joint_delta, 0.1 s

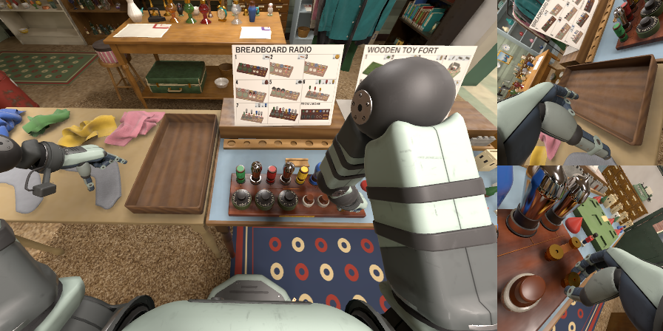R joints 129 -9 1 129 31 4 85, 391 -307 811, 0 0 -100, 25 -97 0, 17, tips 13 24 104, 20 55 105, 5 52 104, -8 34 52. L joints 151 10 -58 117 -62 -18 -54, 402 388 975, 0 0 -100, -86 50 0, 61, tips 12 11 103, 13 -89 104, 5 -36 62, -9 -34 55. Torso joints 671. Base. Camera 125 9 1396, 59 0 -80, 2 -100 1

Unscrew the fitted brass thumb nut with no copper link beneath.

R507532459567445716286485t502518494i499490497m500492497r500500498 L500500500500500500500501t500500500i500499500m500500500r500500500 B500500500
